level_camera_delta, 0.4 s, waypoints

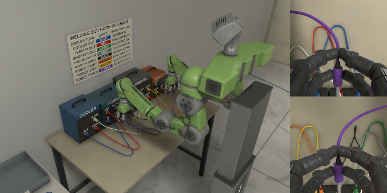R 192 965 1577, 0 100 1, -67 1 -74, 0, tips 19 -5 144, 18 4 142, -18 12 145, -18 -13 146. L -111 966 1246, 0 100 0, -67 0 -74, 0, tips 19 5 147, 18 -7 147, -18 -13 145, -18 12 145. Base. Camera 1227, 0 53 85, 100 -1 0

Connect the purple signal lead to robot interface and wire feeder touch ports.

R501500500t500520487i500472482m500462476r500539475 L501499500t499471480i500539471m500537476r500463477 B509497500
